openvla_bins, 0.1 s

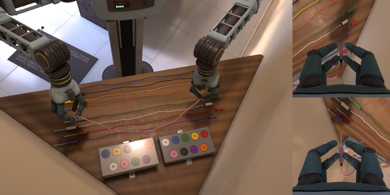R -248 54 710, 0 75 66, 71 -47 53, 18, tips 19 -17 131, 19 17 131, -19 11 129, -19 -11 130. L 218 -19 803, 16 53 83, 94 19 -30, 18, tips 19 17 131, 19 -17 131, -19 -11 130, -19 11 130. Base. Camera 906, 5 -42 -91

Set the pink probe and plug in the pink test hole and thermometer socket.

133 134 124 124 136 129 41 128 128 128 128 128 128 128 128 128 128 128 128 128 135 124 122 122 125 42 128 128 128 128 128 128 128 128 128 128 128 128 128 128 128
